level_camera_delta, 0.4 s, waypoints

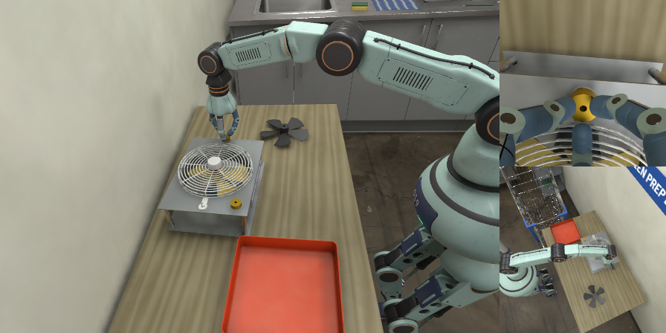R -124 623 889, 0 100 0, 82 0 -58, 17, tips 0 -15 147, 14 8 147, -16 9 148. Base. Camera 1563, -5 65 75, 100 7 0

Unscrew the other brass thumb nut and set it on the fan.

R499495501500560500498t500500500i500500499m502499499 B500500500
